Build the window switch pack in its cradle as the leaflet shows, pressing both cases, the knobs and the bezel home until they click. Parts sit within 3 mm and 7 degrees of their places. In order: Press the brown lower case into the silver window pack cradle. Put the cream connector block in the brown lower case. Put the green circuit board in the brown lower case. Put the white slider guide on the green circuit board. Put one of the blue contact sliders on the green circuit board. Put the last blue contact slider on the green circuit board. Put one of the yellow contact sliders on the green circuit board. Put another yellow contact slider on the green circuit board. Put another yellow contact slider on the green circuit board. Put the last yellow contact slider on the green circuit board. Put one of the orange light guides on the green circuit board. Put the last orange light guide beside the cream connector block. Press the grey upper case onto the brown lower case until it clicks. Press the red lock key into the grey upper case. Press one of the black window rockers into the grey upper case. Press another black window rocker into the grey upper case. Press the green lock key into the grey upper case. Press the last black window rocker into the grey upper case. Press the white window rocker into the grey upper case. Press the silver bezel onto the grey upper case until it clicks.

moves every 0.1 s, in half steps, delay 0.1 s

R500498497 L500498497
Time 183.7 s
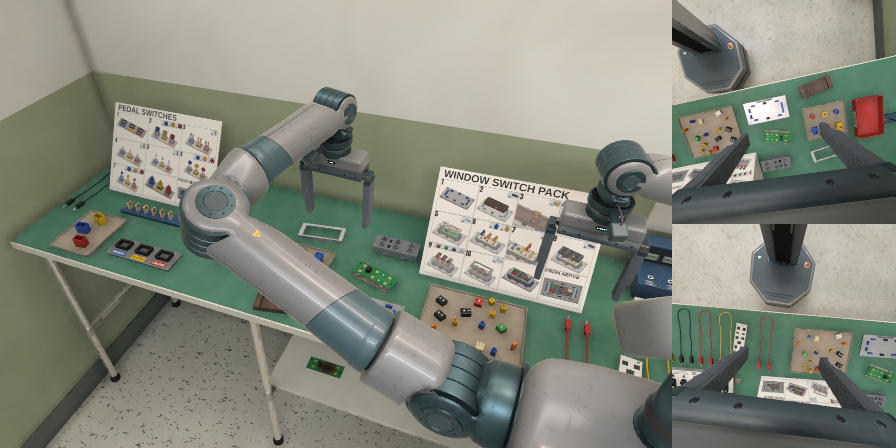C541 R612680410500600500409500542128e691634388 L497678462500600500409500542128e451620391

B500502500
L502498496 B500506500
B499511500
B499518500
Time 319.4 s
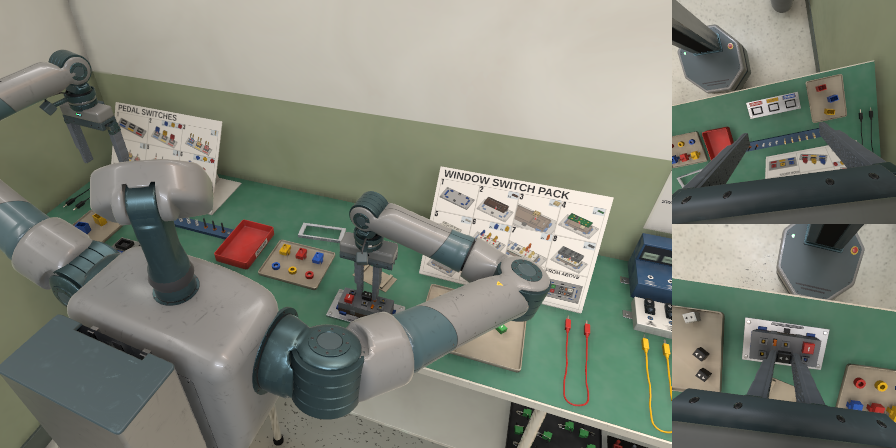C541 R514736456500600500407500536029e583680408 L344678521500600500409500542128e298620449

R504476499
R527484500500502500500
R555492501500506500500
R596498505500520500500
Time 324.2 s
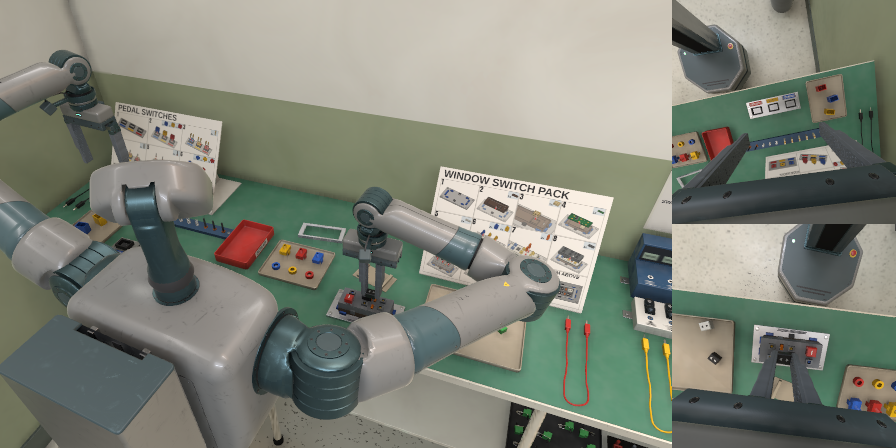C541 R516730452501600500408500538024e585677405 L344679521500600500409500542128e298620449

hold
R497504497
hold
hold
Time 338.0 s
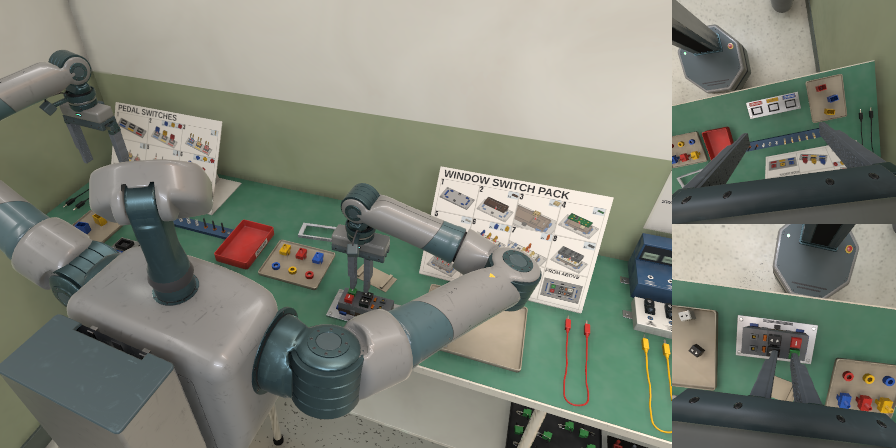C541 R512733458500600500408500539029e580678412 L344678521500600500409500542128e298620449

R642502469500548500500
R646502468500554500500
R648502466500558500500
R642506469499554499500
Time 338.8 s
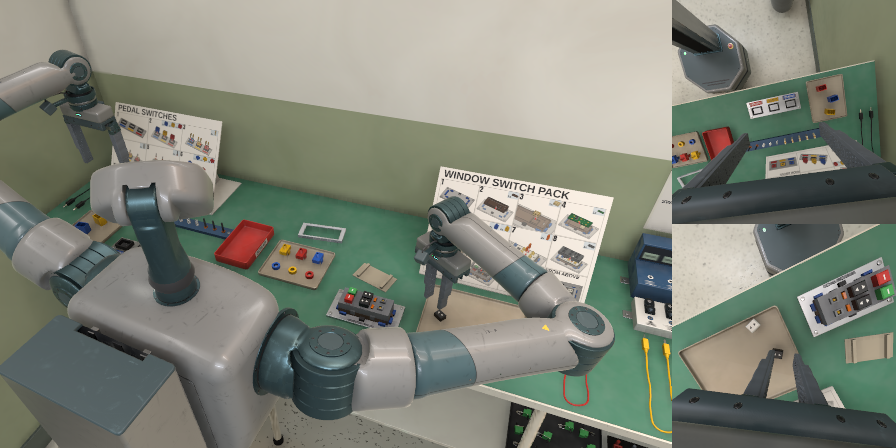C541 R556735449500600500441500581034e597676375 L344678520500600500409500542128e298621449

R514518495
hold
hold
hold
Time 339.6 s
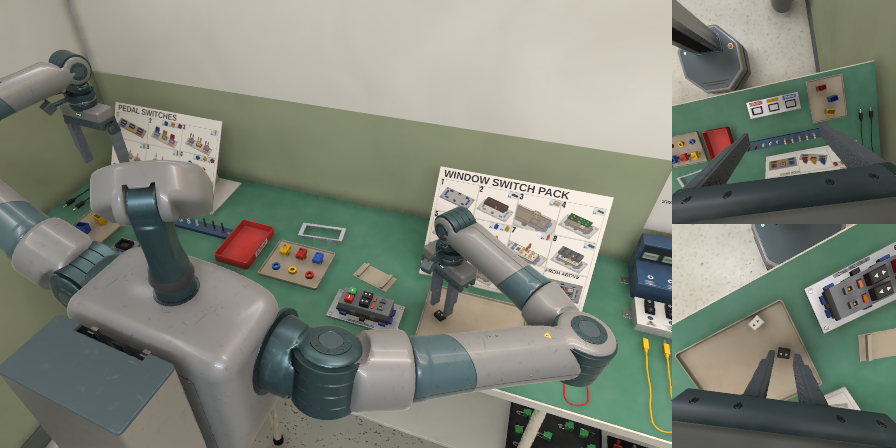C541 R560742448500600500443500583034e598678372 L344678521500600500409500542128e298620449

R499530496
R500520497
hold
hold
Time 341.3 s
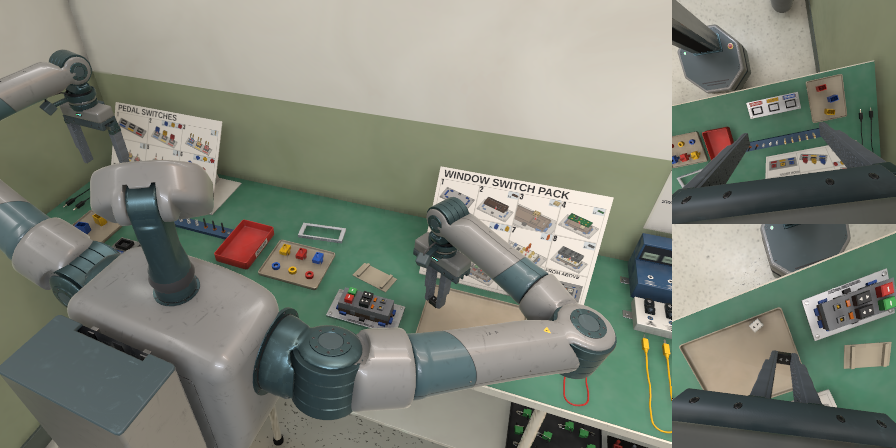C541 R555734448500600501435499576024e598676374 L344678520500600500409500542128e298620449

R403480494499452501500
R401488495499452501500
R400494494499454501500
R403500494500460500500
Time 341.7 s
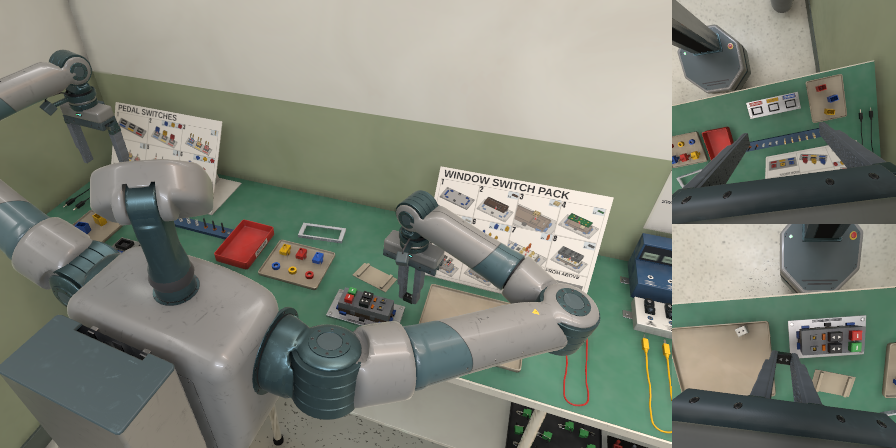C541 R537730447501600500415501552024e595675385 L344678521500600500409500542128e298620449

R410504493501468501500
R435514494
R463520495
R486518496499498501500
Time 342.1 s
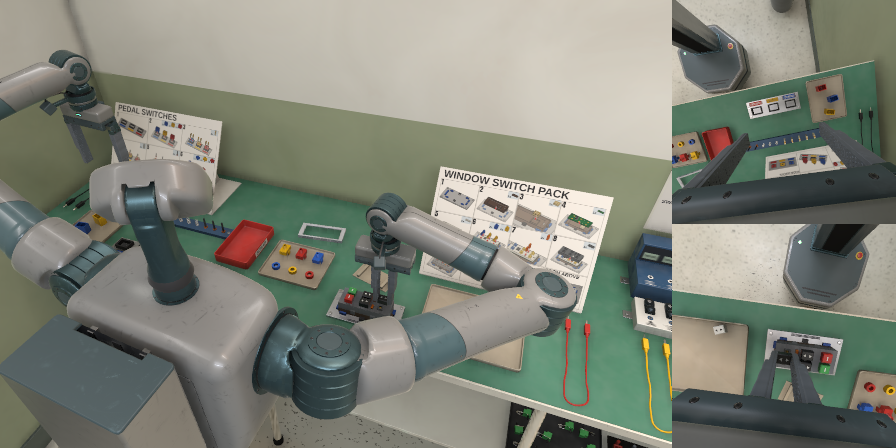C541 R523731447501600500407501536024e590677396 L344679521500600500409500542128e298620449

hold
hold
hold
R501504499
R501510499503500500500
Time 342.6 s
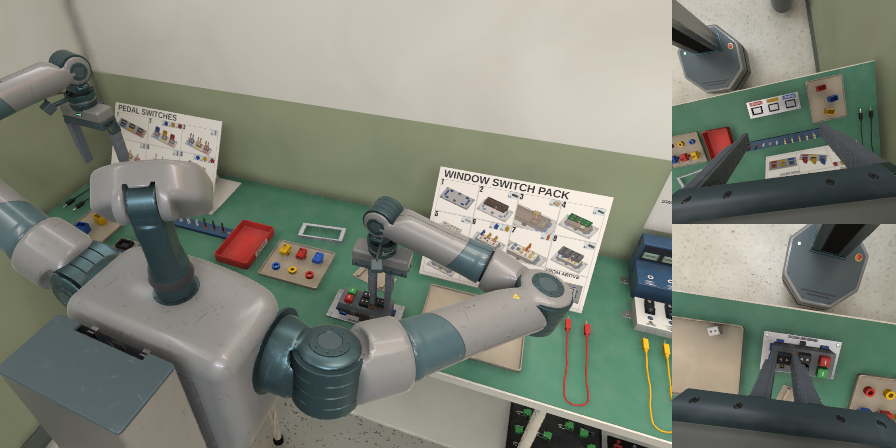C541 R522733447500600500407500536024e589678397 L344678521500600500409500542128e298620449

R501516499
R501516499
R500514497
R503514497
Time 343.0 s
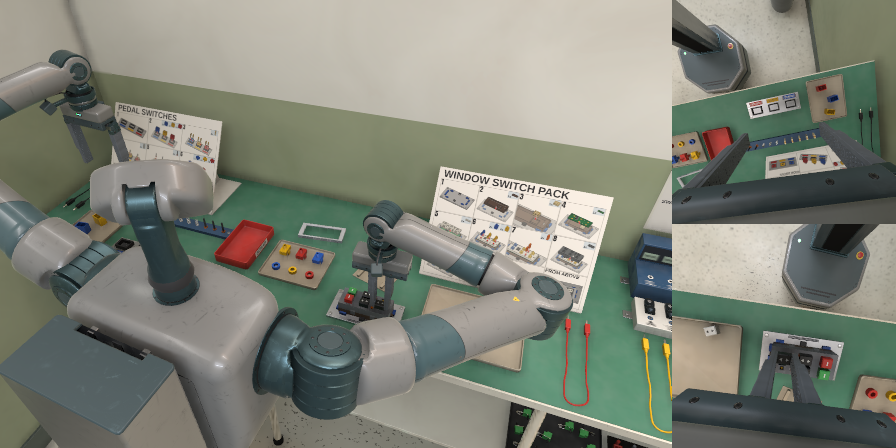C541 R522736447500600501407500536024e589680397 L344678521500600500409500542128e298620449

R502514496
R502518496
R501522499
R501516499
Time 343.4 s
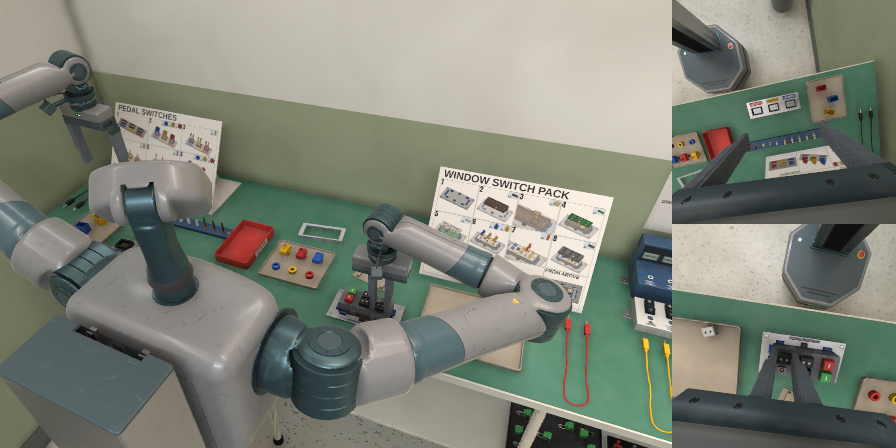C541 R522737447500600501407500536024e589681396 L344678520500600500409500542128e298620449

hold
hold
hold
hold
R501510499
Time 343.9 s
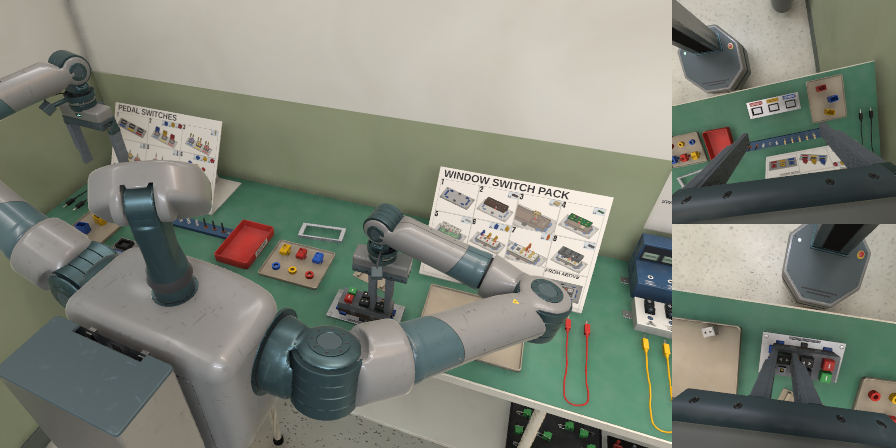C541 R522737447500600501407500536024e589681396 L344678520500600500409500542128e298620450

R501504499
R501500499
R501496499
hold
hold
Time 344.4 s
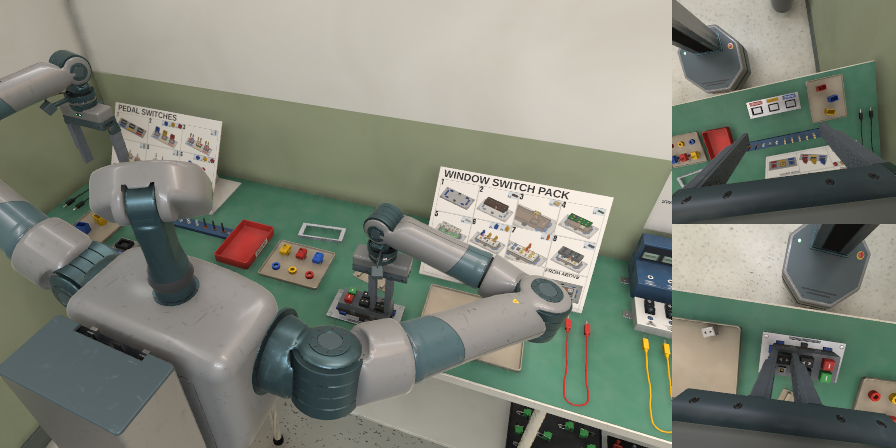C541 R522737447500600500407500536024e589681396 L344678521500600500409500542128e298620449

hold
R501496499500500500510
R501496499500500500505
hold
hold
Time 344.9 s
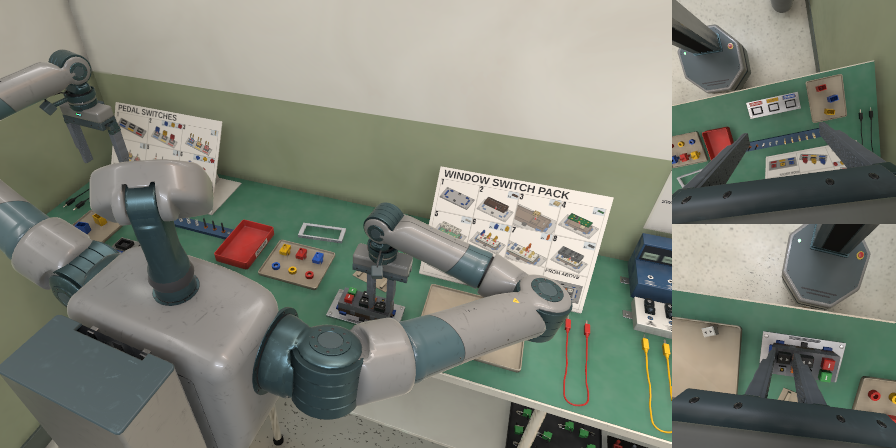C541 R522737447500600500407500536029e589681396 L344678521500600500409500542128e298620449

R500494497
R500486497
R500478497
R500476497
R510480493
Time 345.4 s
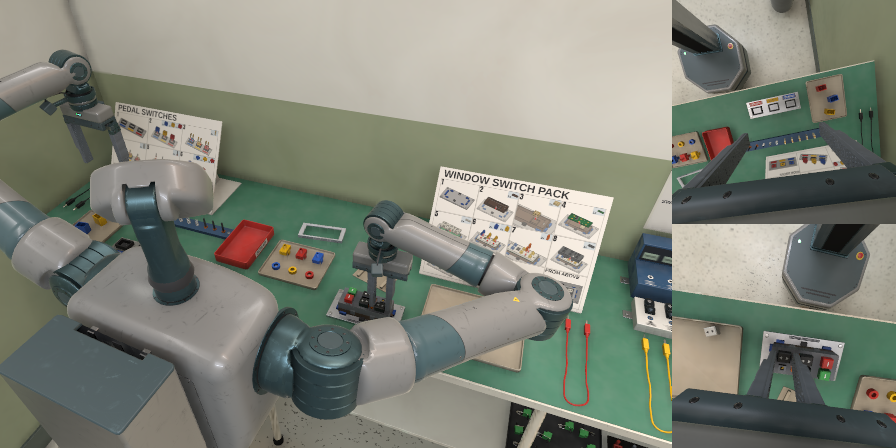C541 R522735447500600500407500536029e589680397 L344678521500600500409500542128e298620449

R528488483
R555496469500494500500
R584500453500484500500
R606502442501472501505
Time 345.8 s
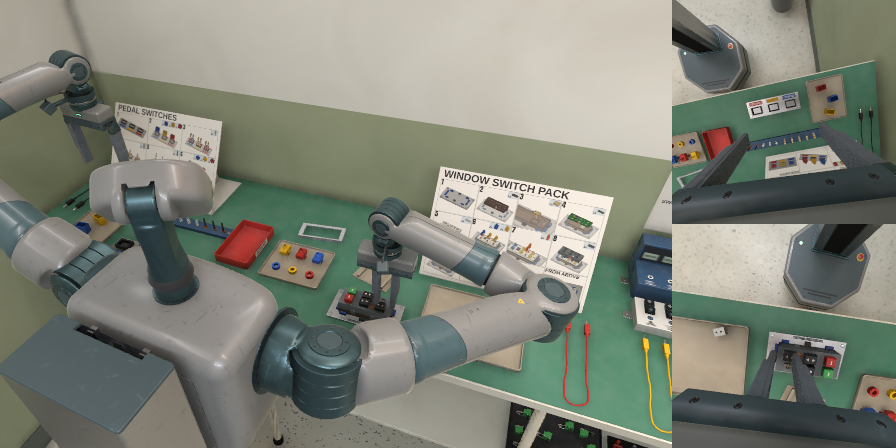C541 R526733445500600500406500535029e592678392 L344679521500600500409500542128e298620449

R621502434501462501500e543476353
R619508432500460500500
R611514438500464500500
R587522451499474499500
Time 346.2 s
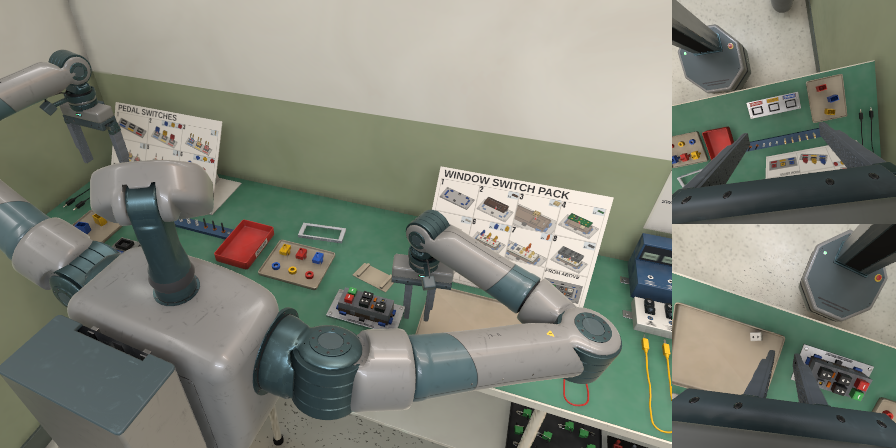C541 R545733434499600501401499516034e599675368 L344678520500600500409500542128e298621449

R558530466499484499500
R531528483500492497500
hold
R503506497
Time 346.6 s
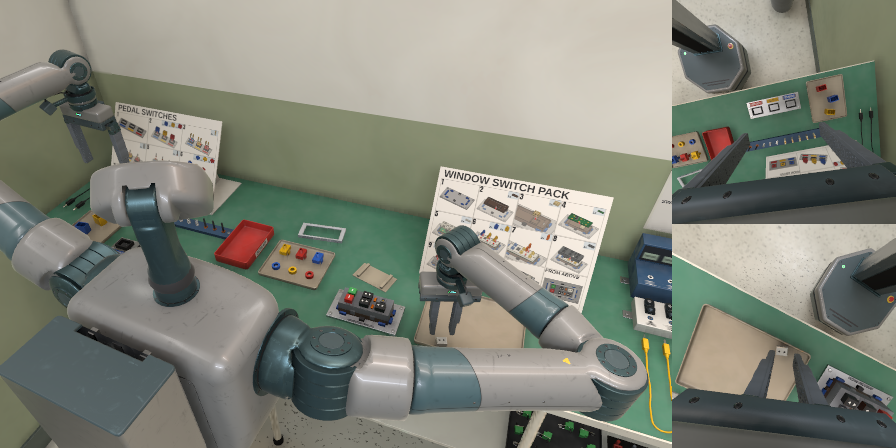C541 R557738428499600500400499504034e600674354 L344678520500600500409500542128e298620449

R500500497500500500500
hold
hold
hold
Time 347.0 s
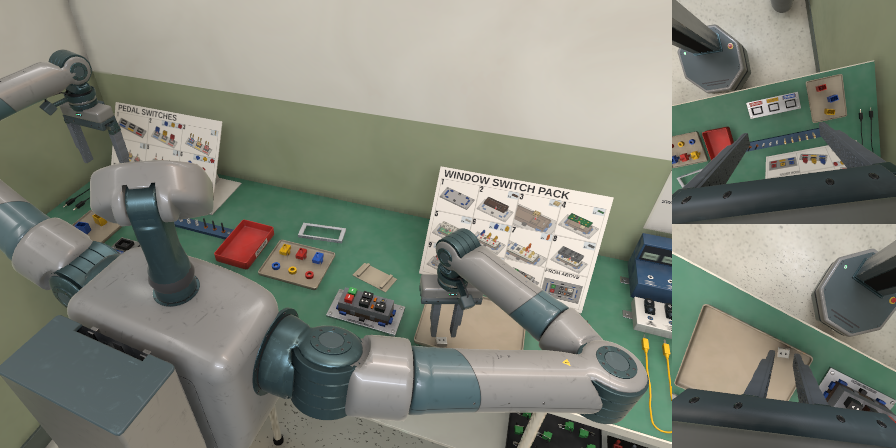C541 R558739428500600500400500503034e600674354 L344678521500600500409500542128e298620449

R500512500500494500500
R500526500500488500500
R501536499500488500500
R501538499
R501528499
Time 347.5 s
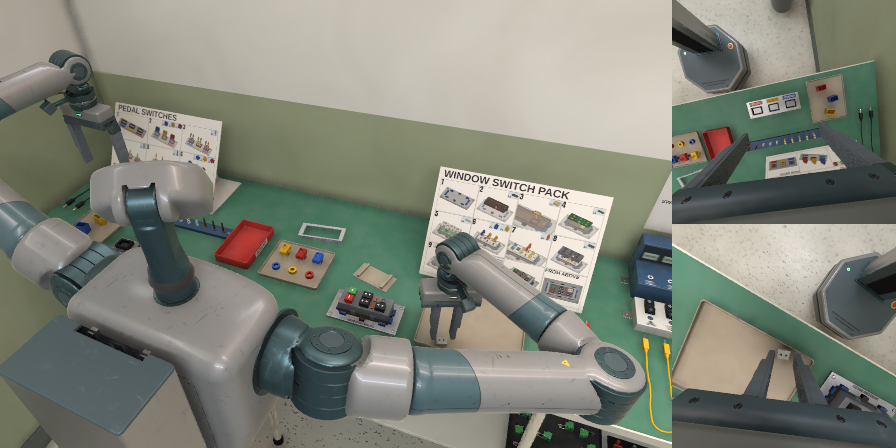C541 R558743428500600500400500498034e600676354 L344678521500600500409500542128e298620449

R500518497
hold
hold
hold
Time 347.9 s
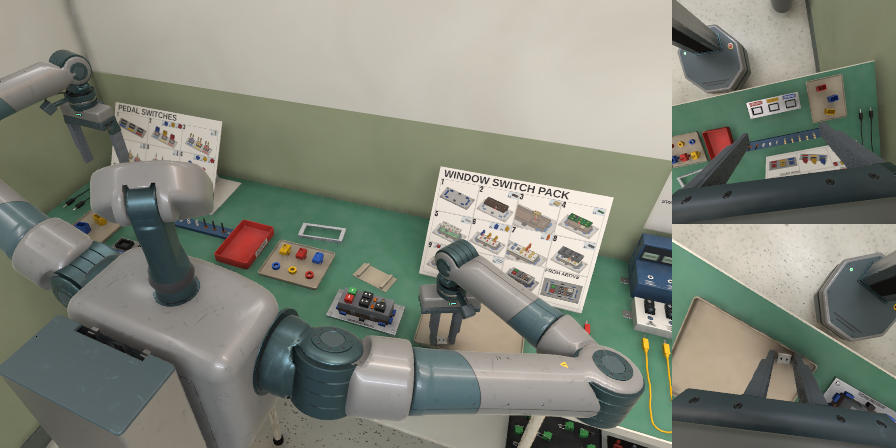C541 R558747428500600500400500497034e600677354 L344678521500600500409500542128e298620449

R499500499500500500481
hold
hold
hold
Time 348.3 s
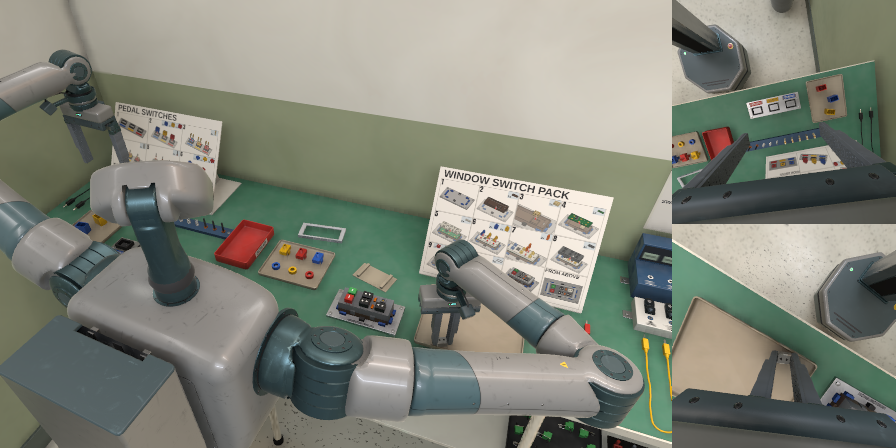C541 R558747428500600500400500497024e600677354 L344678521500600500409500542128e298620449

R501490499
R501474499
R494450503501502499500
R484428509501508499500
R463422522500516500500e500476551
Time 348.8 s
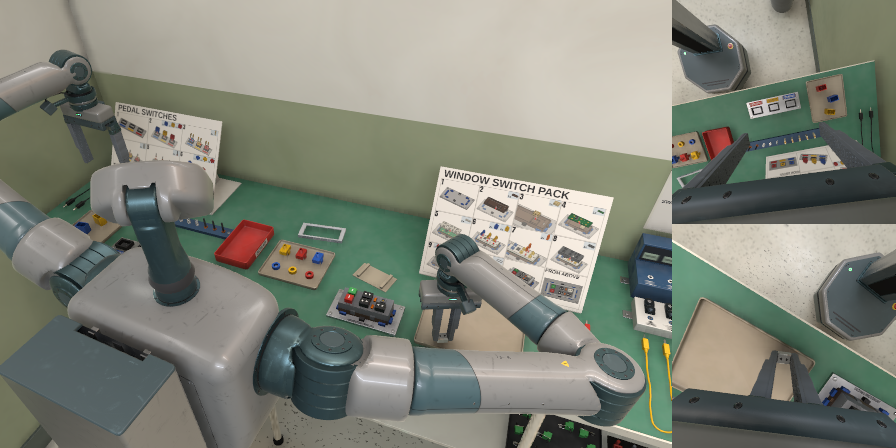C541 R557742428500600501400500498024e600676354 L344678520500600500409500542128e298620449

R444430540499524501500
R424448556499528501500
R410468565500532500500
R405482567500534500500
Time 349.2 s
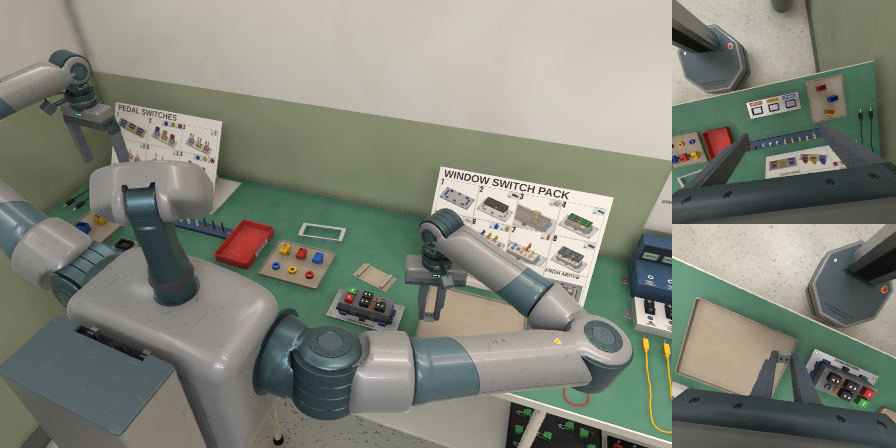C541 R549731434500600500400500510024e599673366 L344678520500600500409500542128e298620449

R403492569500534500500
R409498563500530500500
R416502557501522501500e460510601
R437510544503514500500e466506576
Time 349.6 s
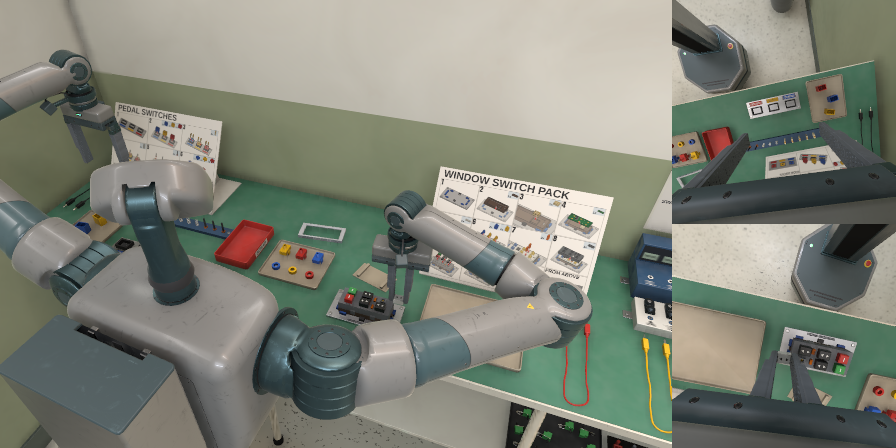C541 R531729448501600499405501531024e593675389 L344678521500600500409500542128e298620449

R461518525
R482520510
R494512503501502501500
hold
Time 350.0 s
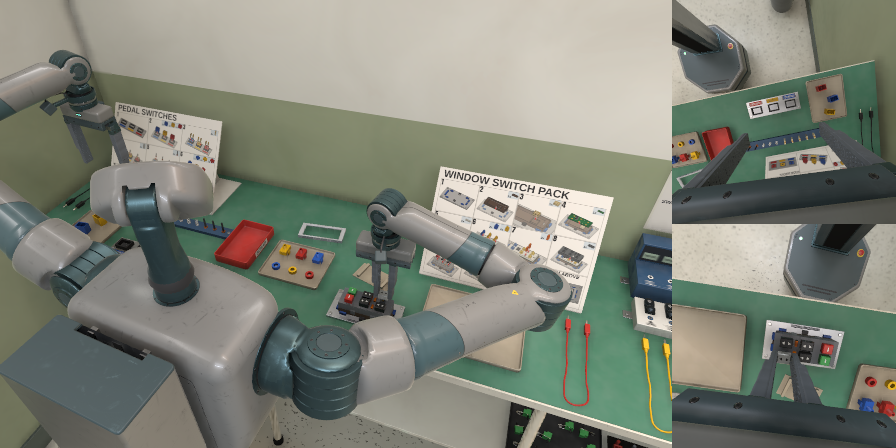C541 R524732452501600500407500536024e589676399 L344678521500600500409500542128e298621449

hold
hold
hold
hold
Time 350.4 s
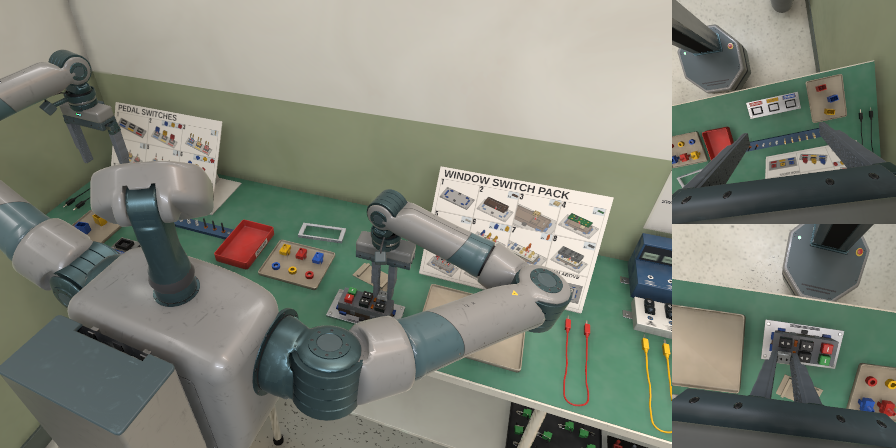C541 R524732453500600500407500536024e589677399 L344678521500600500409500542128e298621449

hold
R503498497
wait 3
R502504496
R500508494
R500514494
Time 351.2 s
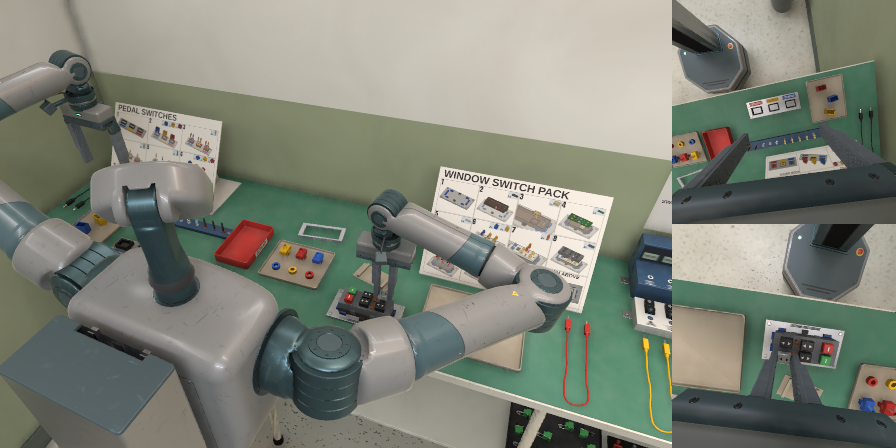C541 R524733453500600500407500536024e589677399 L344678521500600500409500542128e298621449

R499514496
R500514497
R500514497
R500514497
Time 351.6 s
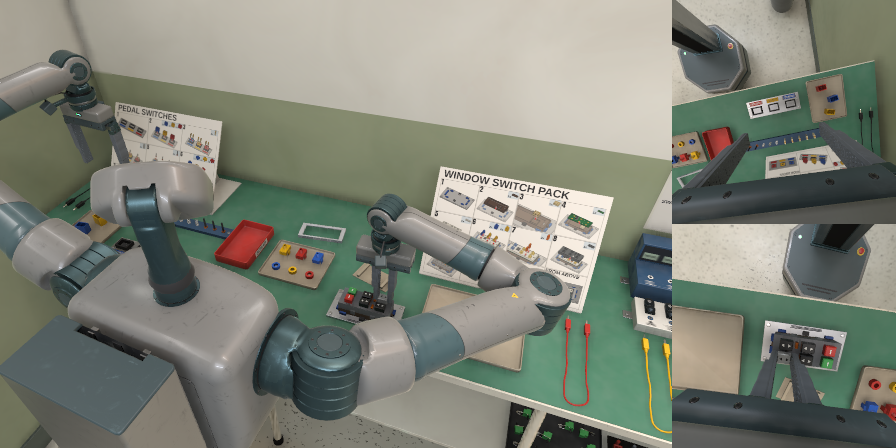C541 R524735452500600501407500536024e589679398 L344678521500600500409500542128e298621449

R500514497
R501512499
R501516499
hold
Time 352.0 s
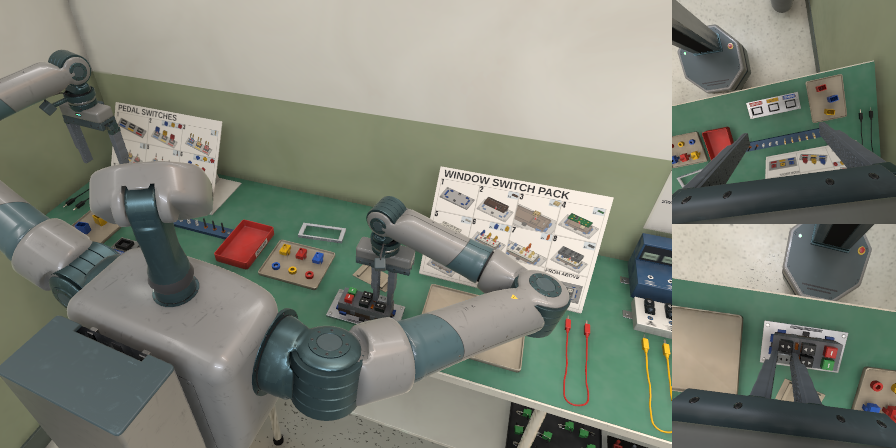C541 R524737452500600501407500536024e589680398 L344678520500600500409500542128e298621449

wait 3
R503508497
R502504496
R503500497
R503496497
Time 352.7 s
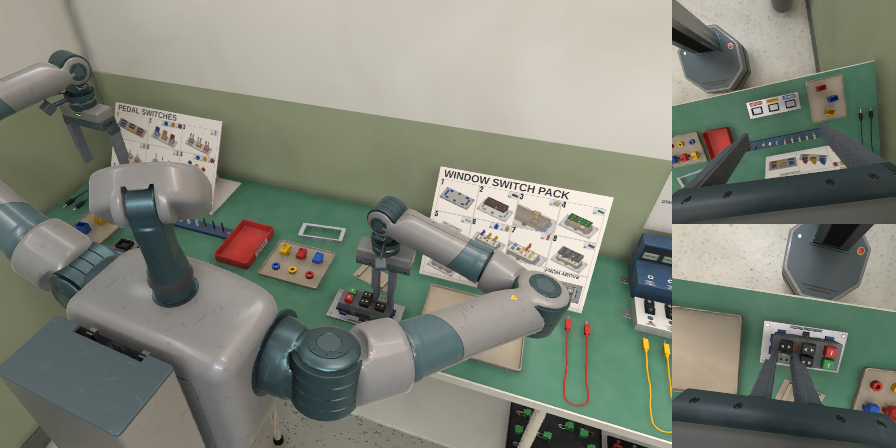C541 R524737452500600501407500536024e589680398 L344679521500600500409500542128e299620449

hold
hold
R501496499500500500510
R501496499500500500505
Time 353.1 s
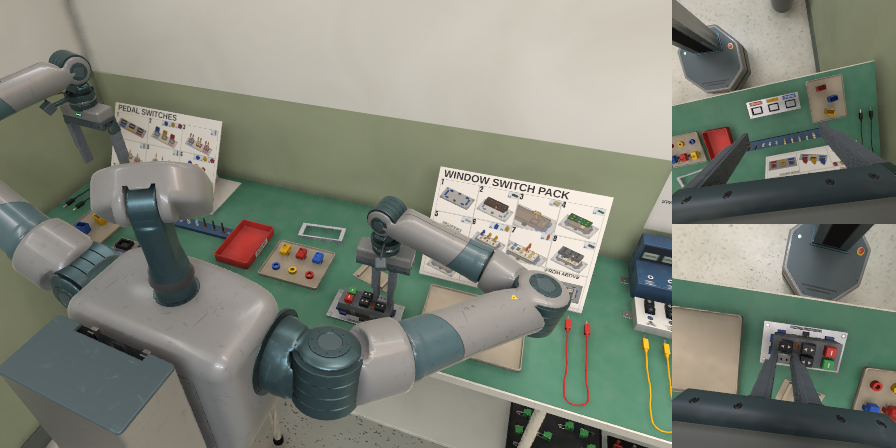C541 R524737452500600500407500536024e589680398 L344678521500600500409500542128e298621449

R500496497
R500492497
R500486497
R500480497
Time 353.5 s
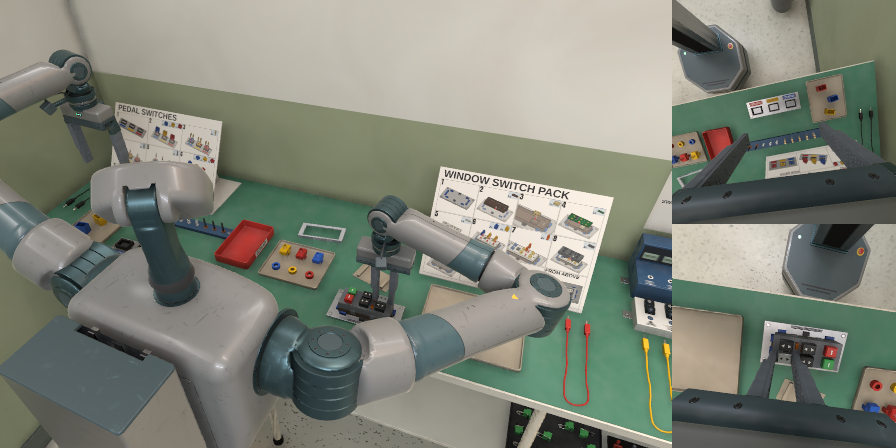C541 R524736452500600500407500536029e589679398 L344678521500600500409500542128e298621449

R499476499
R495474507500498500500
R489474524500494500500
R472480558500478500500
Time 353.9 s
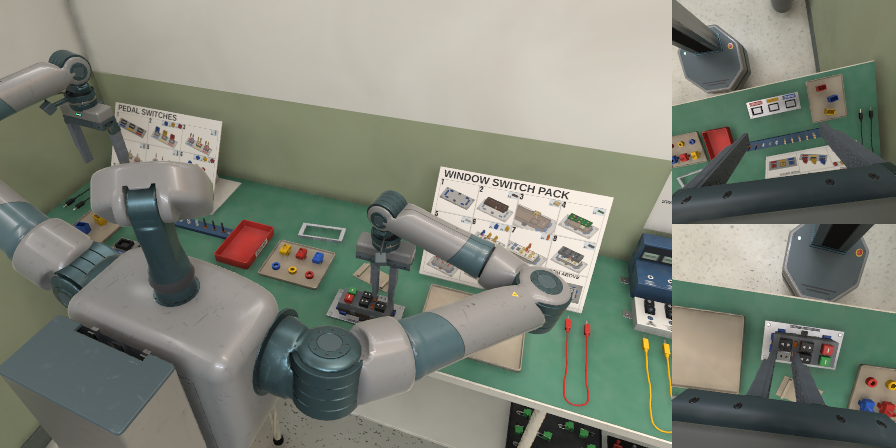C541 R524732453500600500407500536029e589677399 L344678521500600500409500542128e298621449

R451488592500458500540
R436496623500434500540
R427498639500418500540
R425500646501404499540
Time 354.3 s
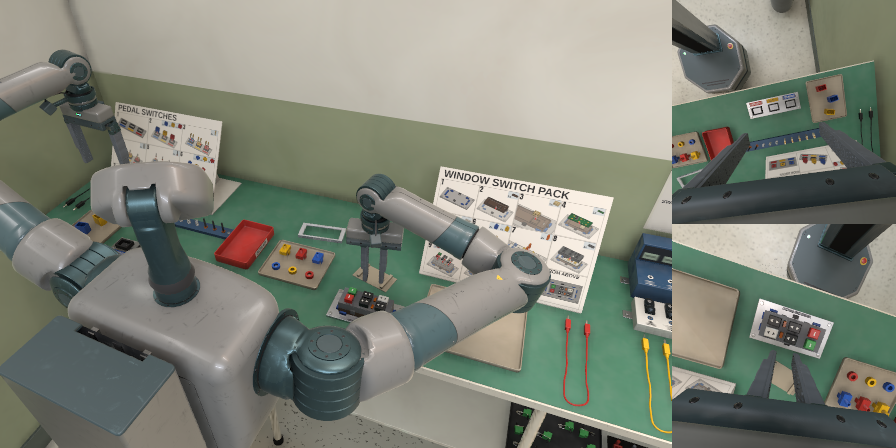C541 R518730464500600500402500521029e581676412 L344678520500600500409500542128e298621449

R423500651503396500540
R423500651503390500514e384478608
R423498651503388500500e375472603
R423498651503392500500
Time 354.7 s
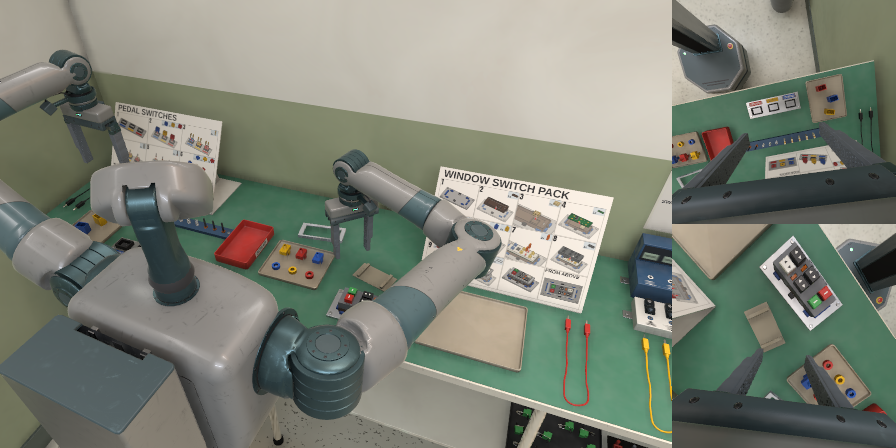C541 R505730489500600499407499464076e563674433 L344678521500600500409500542128e298620449

R425500649504398502500
R429508639504410502500
R437520624506424500500
R453534591504444499500
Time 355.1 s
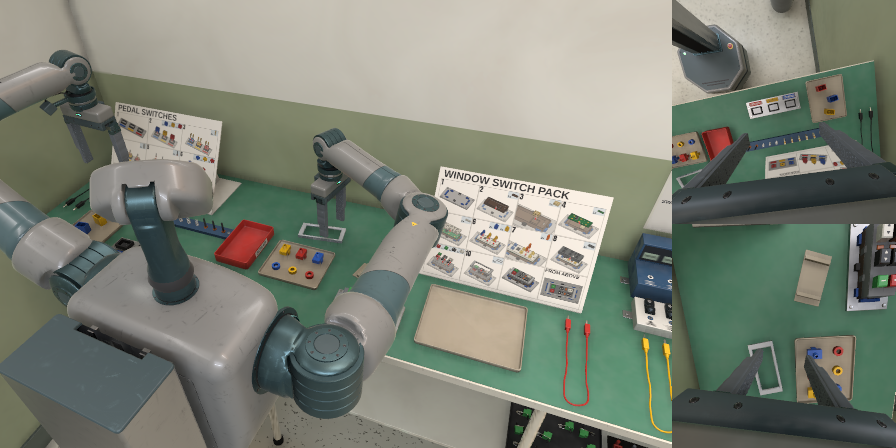C541 R490731519499600498452497412076e538669449 L344679521500600500409500542128e298620449

R473544557504464499500
R490538525504482499500
R500522508
hold
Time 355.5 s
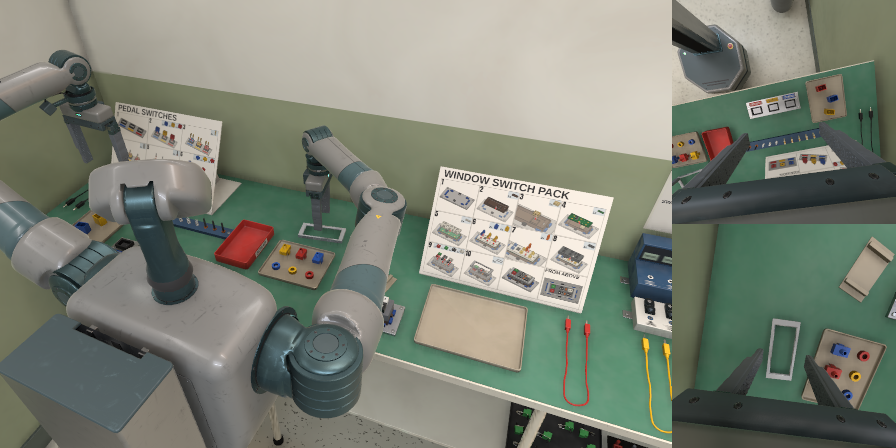C541 R484737531500600498477498403076e521671455 L344679521500600500409500542128e298620449

hold
hold
hold
hold
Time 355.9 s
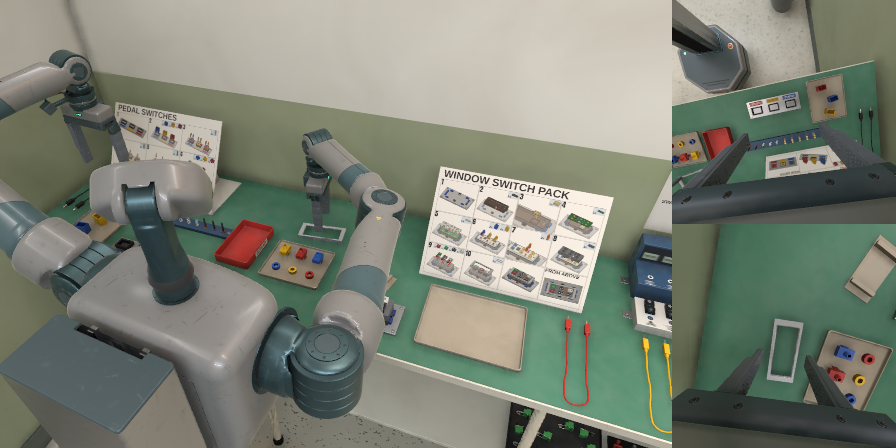C541 R484738532500600499477499403076e521672455 L344678521500600500409500542128e298620449

R500516497
R499536496
R497554494503500500500
R499556496
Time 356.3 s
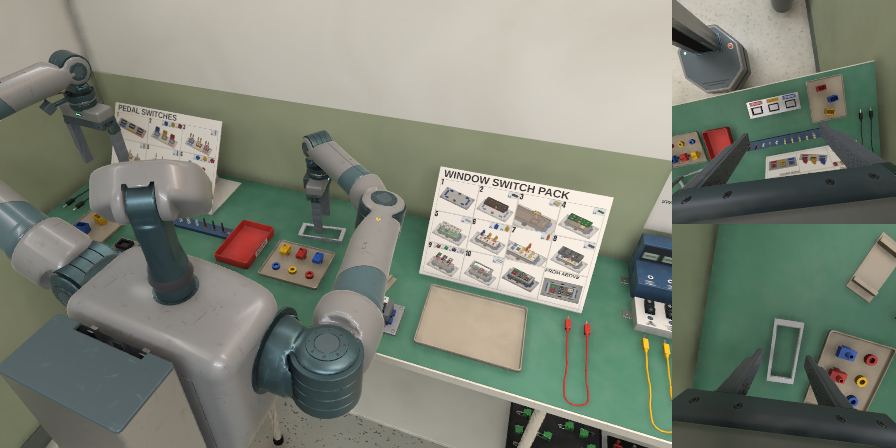C541 R483741532500600500477499403076e520673455 L344678521500600500409500542128e298620449

R502542496
R500524497
hold
R500502497
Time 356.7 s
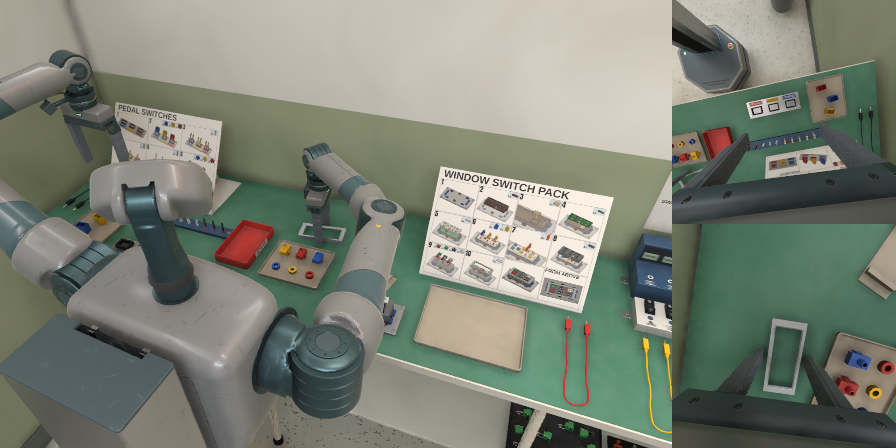C541 R483749532500600501477500403076e521678454 L344678521500600500409500542128e298620449

hold
R502498496500502500474
hold
hold
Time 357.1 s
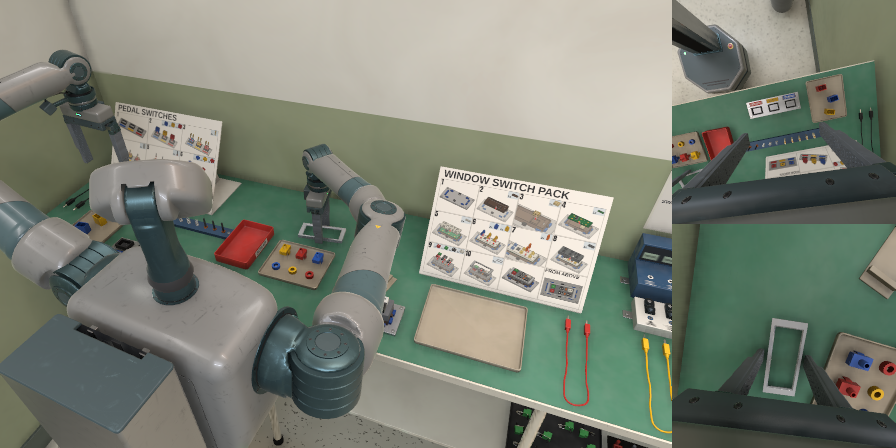C541 R483750531500600501477500403060e521678454 L344678521500600500409500542128e298620449

hold
R501482499e493484504
R501456499
R505426487
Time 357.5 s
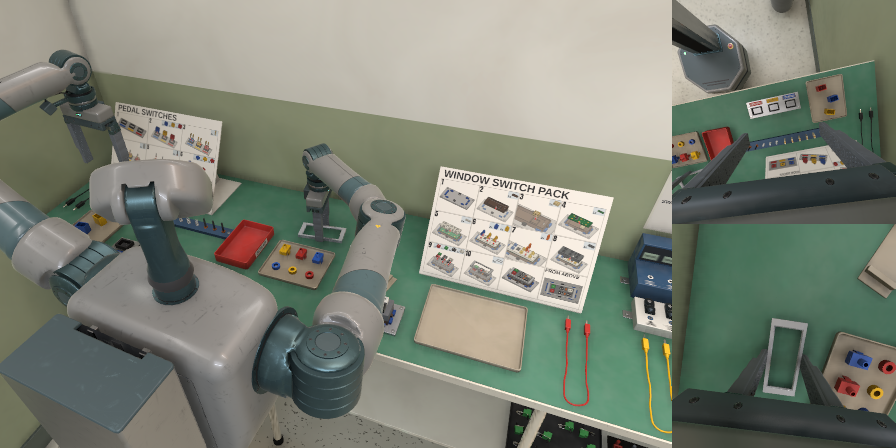C541 R483748532500600501476501403059e521678454 L344678521500600500409500542128e298620449

R512406465
R524410435500502500500
R539434403499504501500
R549462378499506501500e621494449
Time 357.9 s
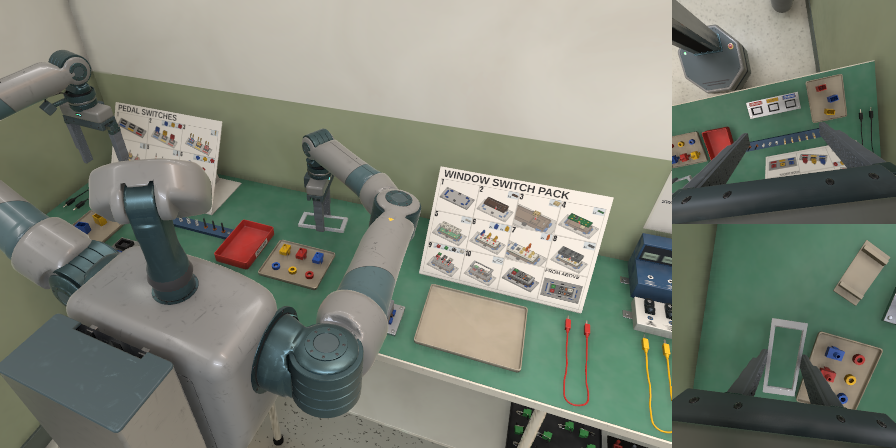C541 R485734525500600502476502403059e528671452 L344678521500600500409500542128e298620449

R553482365496506501500e622506438
R554492362496508501500e614506435
R551498362496508501500
R551500362496508501500
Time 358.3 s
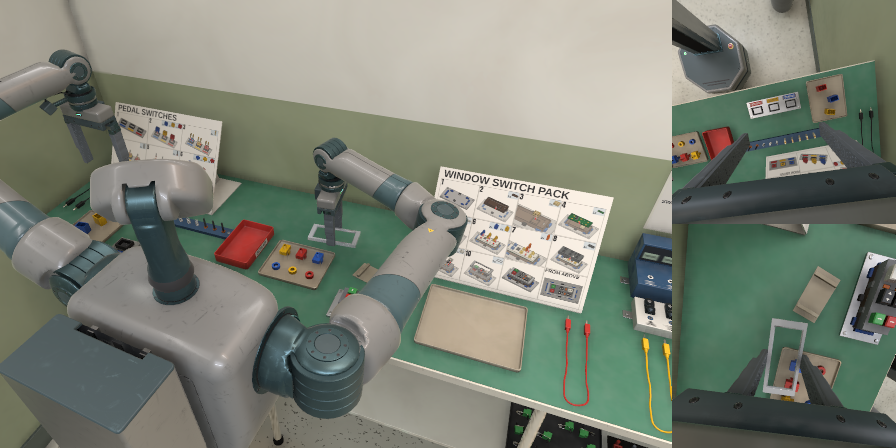C541 R494730503500600502472502404059e550671442 L344678521500600500409500542128e298620449

R552500364496508501500
R554500362496508501500
R554500362497506500500
R552500361497506500500
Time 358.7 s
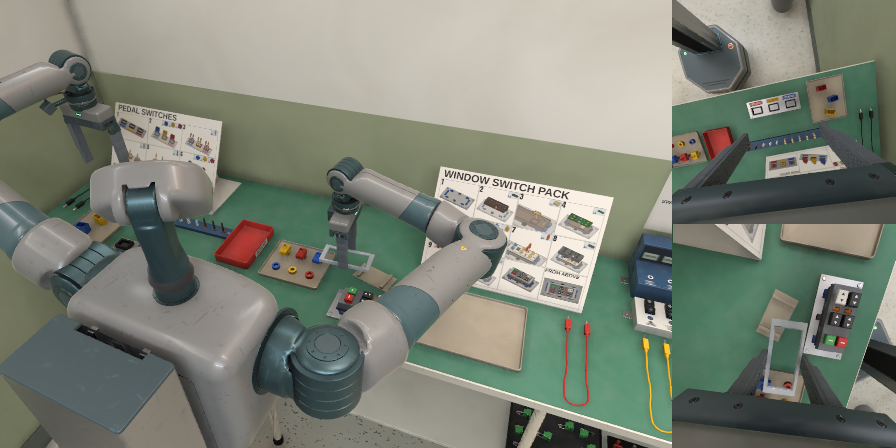C541 R503731480500600501468501405059e568673429 L344678521500600500409500542128e298620449

R551502362497506500500
R546508378
R536516408499504501500
R523518442
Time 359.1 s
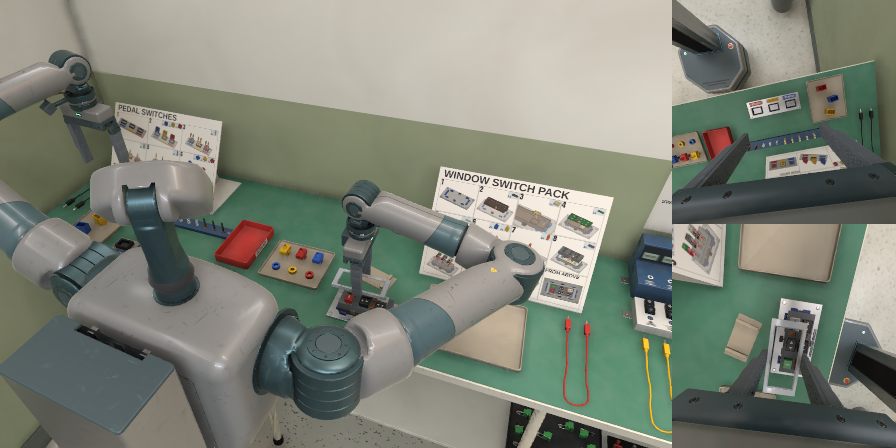C541 R511731460500600502465502406059e581674413 L344678521500600500409500542128e298621449

R511512471
hold
hold
hold
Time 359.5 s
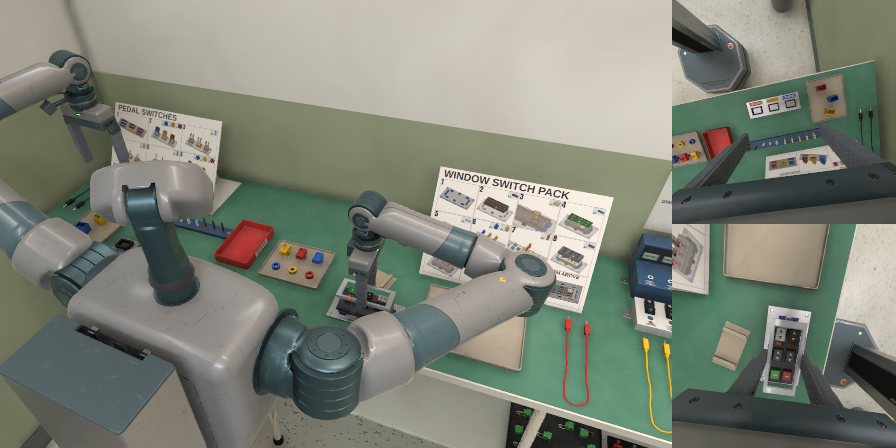C541 R513733453500600501464501407059e585676407 L344678521500600500409500542128e298620449

hold
R503500497497500494500
R503500497495500488500
R501504499
R500510497
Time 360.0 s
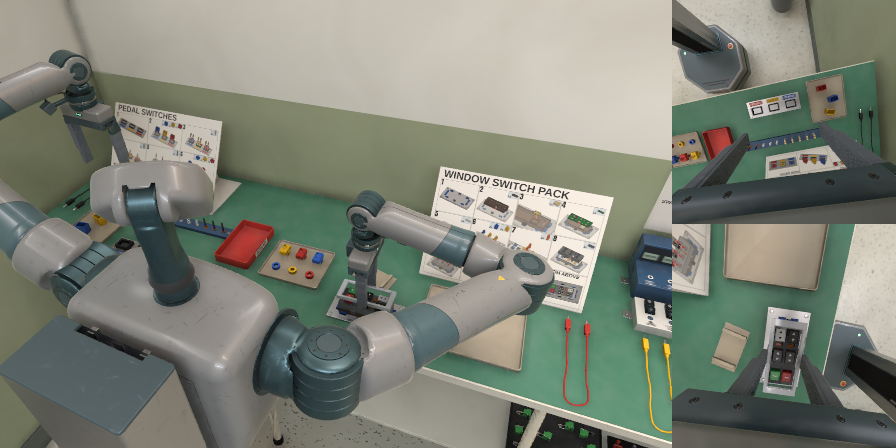C541 R514734453502600499464500407059e583675409 L344678520500600500409500542128e298620449

R500514497499500499500
R502516496
R500516497
R500516497
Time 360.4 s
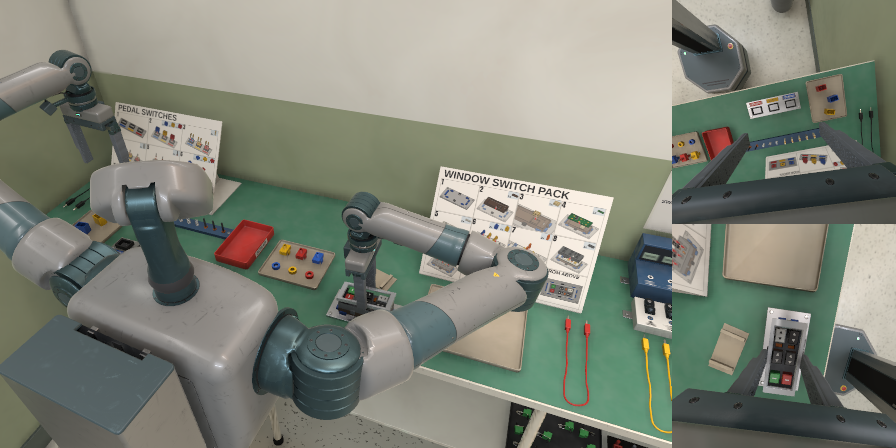C541 R514736453505600498464500407059e582676410 L344678521500600500409500542128e298620449

R500516497
R501516499
hold
hold
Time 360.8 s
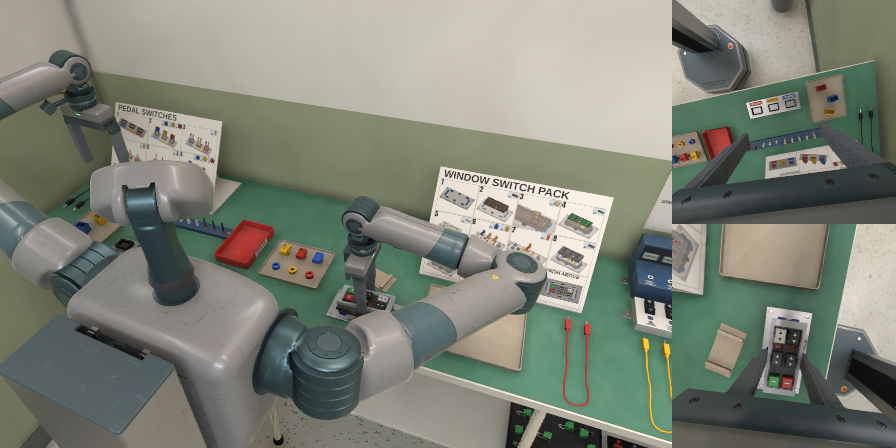C541 R514738453505600498464500407059e582678410 L344678521500600500409500542128e298620449

hold
R502506496
R502510496
R502514496
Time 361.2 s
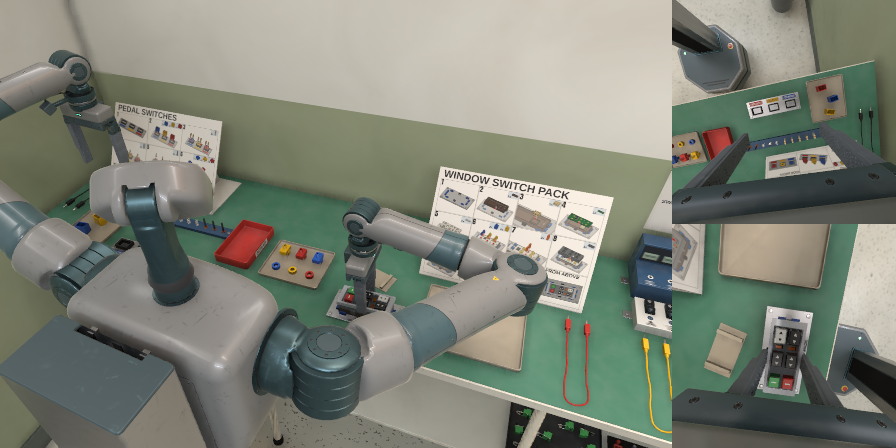C541 R514739453504600498464500407059e582679409 L344678521500600500409500542128e298620449

R502516496
R502518496
R502520496
hold
